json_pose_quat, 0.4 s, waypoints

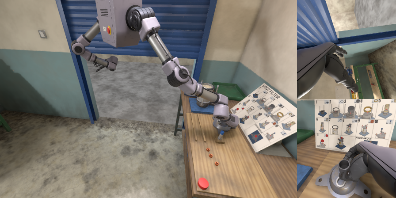R 446 -637 916, 42 39 -82, 68 -74 0, 41, tips 15 16 125, 23 72 125, 5 72 125, -11 40 66, -27 38 59. L -87 464 1054, -83 26 -49, -21 -96 -16, 96, tips 15 12 123, 26 -105 124, 5 -106 125, -16 -106 122, -40 -102 103. Base. Camera -399 -910 1543, 48 69 -54, 83 -56 1
{"right": {"position": [0.446, -0.637, 0.916], "rotation": [0.110, -0.890, -0.345, -0.279], "gripper": 0.041, "thumb": [0.015, 0.016, 0.125], "index": [0.023, 0.072, 0.125], "middle": [0.005, 0.072, 0.125], "ring": [-0.011, 0.040, 0.066], "little": [-0.027, 0.038, 0.059]}, "left": {"position": [-0.087, 0.464, 1.054], "rotation": [0.122, -0.861, 0.052, 0.490], "gripper": 0.096, "thumb": [0.015, 0.012, 0.123], "index": [0.026, -0.105, 0.124], "middle": [0.005, -0.106, 0.125], "ring": [-0.016, -0.106, 0.122], "little": [-0.040, -0.102, 0.103]}, "base": [0.000, 0.000, 0.000]}

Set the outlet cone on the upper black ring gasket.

{"right": {"position": [0.446, -0.638, 0.917], "rotation": [0.111, -0.886, -0.351, -0.281], "gripper": 0.036, "thumb": [0.015, 0.018, 0.125], "index": [0.023, 0.068, 0.125], "middle": [0.005, 0.068, 0.125], "ring": [-0.012, 0.040, 0.066]}}
